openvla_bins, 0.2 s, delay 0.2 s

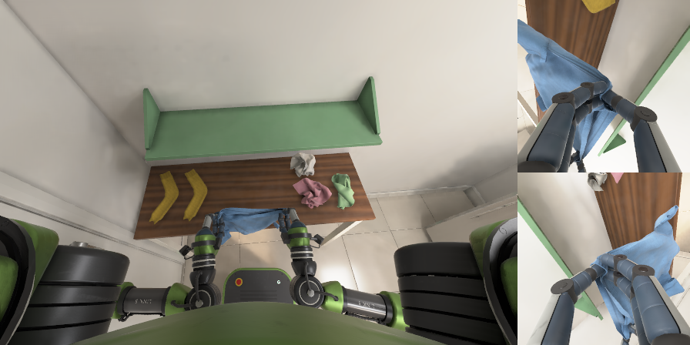R 89 140 654, -19 -41 89, -19 91 38, 0, tips 0 -5 146, 12 4 147, -12 3 147. L -141 155 645, 5 -42 90, -28 -88 -39, 0, tips 0 5 145, 12 -4 146, -12 -6 147. Base. Camera 1751, 0 -52 -85

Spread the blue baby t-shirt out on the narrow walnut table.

130 144 151 110 128 127 0 128 128 128 128 128 128 128 128 128 127 145 150 110 129 127 0 128 128 128 128 128 128 128 128 128 128 128 128
